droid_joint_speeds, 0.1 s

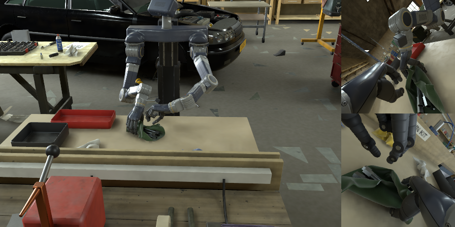R joints 14 30 -41 91 -9 -90 49, 546 -139 838, 0 0 -100, 92 -40 0, 50, tips 15 15 124, 21 80 125, 4 80 125, -13 79 122, -28 80 110. L joints 8 67 -57 34 117 -76 -100, 603 -51 927, 9 -51 -86, 26 84 -47, 16, tips 15 -32 124, 23 -62 125, 6 -63 125, -10 -41 66, -22 -40 59. Torso joints 561. Base. Camera 2239 151 1744, -90 -5 -43, -6 100 -1

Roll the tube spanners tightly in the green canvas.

[0.00, 0.00, 0.00, 0.02, -0.01, -0.02, 0.00, 0.38, 0.002, -0.012, 0.000, 0.000, 0.000, 0.000, 0.000, 0.000, 0.000, 0.000, 0.000, 0.000, -0.001, 0.013, 0.001, 0.00, 0.00, 0.00, 0.00, 0.00, 0.00, 0.00, 0.83, 0.000, 0.000, 0.000, 0.000, 0.000, 0.000, 0.000, 0.000, 0.000, 0.000, 0.000, 0.000, 0.000, 0.000, 0.000, 0.000, 0.000, 0.000, 0.00]
